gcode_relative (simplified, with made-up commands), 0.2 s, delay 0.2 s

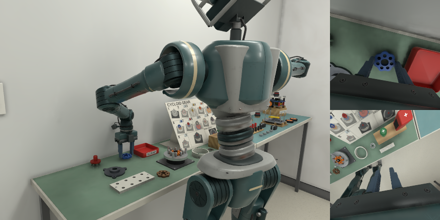R 337 -329 326, 0 0 -100, 1 -100 0, 26. L 522 220 24, 0 1 -100, 25 -97 -1, 57. Base. Camera -599 629 503, 85 -48 -20, -49 -87 2

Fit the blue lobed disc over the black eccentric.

T2 G91 G1 X-26.8 Y-34.7 Z14.5 A0.0 B0.0 C0.0 S47.6
